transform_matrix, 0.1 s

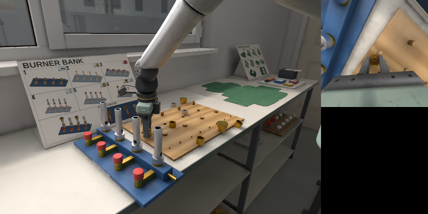R 466 -430 25, 1 0 -100, -50 -87 0, 26. Base. Camera 655 156 358, -35 -86 -36, -93 37 1
matrix: 0.868 -0.496 0.007 0.466 -0.496 -0.868 -0.001 -0.430 0.006 -0.003 -1.000 0.025; gripper: 0.026
base: 0.000 0.000 0.000

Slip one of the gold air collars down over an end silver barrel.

matrix: 0.868 -0.496 0.007 0.466 -0.496 -0.868 -0.001 -0.430 0.006 -0.002 -1.000 0.029; gripper: 0.000
